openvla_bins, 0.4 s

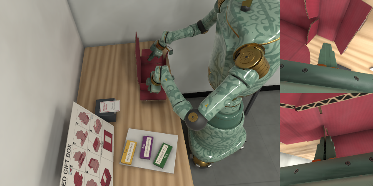R 66 -235 1532, -50 53 68, 0 79 -61, 2. L 57 -25 1285, -25 34 91, -1 94 -35, 0. Base. Camera 1099, -8 -62 -78

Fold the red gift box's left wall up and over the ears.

128 128 128 128 128 128 0 125 191 128 160 107 131 0 128 128 128
